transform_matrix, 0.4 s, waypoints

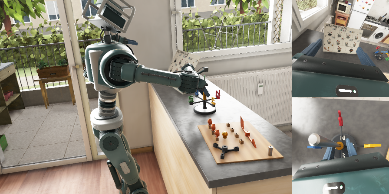R 549 -62 106, 57 15 -81, 26 -96 0, 35. L 275 554 371, 95 -7 -29, -7 -100 -1, 110. Base. Camera -75 -1347 612, 19 92 -33, 97 -23 -9
right matrix: 0.781 0.262 0.567 0.549 0.213 -0.965 0.153 -0.062 0.587 0.001 -0.810 0.106; gripper: 0.035
left matrix: 0.289 -0.070 0.955 0.275 -0.025 -0.998 -0.066 0.554 0.957 -0.005 -0.290 0.371; gripper: 0.110
base: 0.000 0.000 0.000

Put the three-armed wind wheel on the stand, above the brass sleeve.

right matrix: 0.784 0.246 0.570 0.526 0.200 -0.969 0.143 -0.074 0.588 0.002 -0.809 0.138
